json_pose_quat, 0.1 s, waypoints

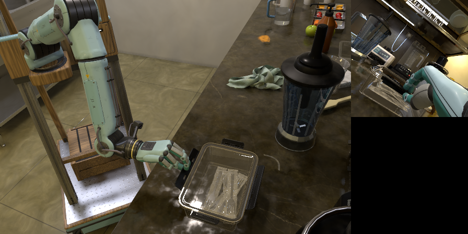R 868 273 93, 48 58 -66, 43 50 75, 5, tips 15 35 124, 23 55 125, 7 54 124, -10 43 56, -22 42 51. Camera 1424 91 765, -74 23 -64, 35 93 -7
{"arm": {"position": [0.868, 0.273, 0.093], "rotation": [0.136, 0.315, 0.854, 0.391], "gripper": 0.005, "thumb": [0.015, 0.035, 0.124], "index": [0.023, 0.055, 0.125], "middle": [0.007, 0.054, 0.124], "ring": [-0.010, 0.043, 0.056], "little": [-0.022, 0.042, 0.051]}}

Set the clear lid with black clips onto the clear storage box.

{"arm": {"position": [0.868, 0.273, 0.092], "gripper": 0.017, "thumb": [0.015, 0.030, 0.124], "index": [0.023, 0.062, 0.125], "middle": [0.007, 0.062, 0.125], "ring": [-0.010, 0.040, 0.062], "little": [-0.021, 0.039, 0.056]}}
